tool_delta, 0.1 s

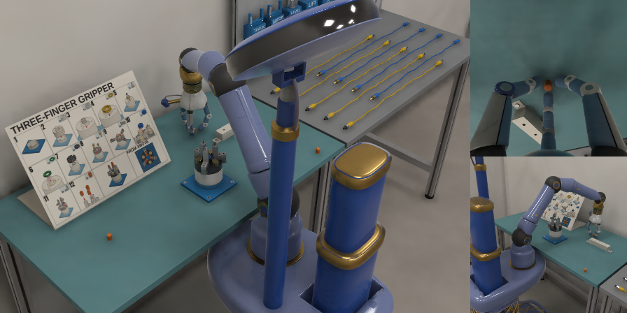R -125 1149 1661, 0 100 0, 19 0 98, 26, tips 0 -21 147, 18 11 146, -18 10 146. Base. Camera 1170, 1 61 80, 100 -1 0

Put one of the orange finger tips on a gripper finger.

R499500500500500500492t500505500i496498500m504498500 B500500500
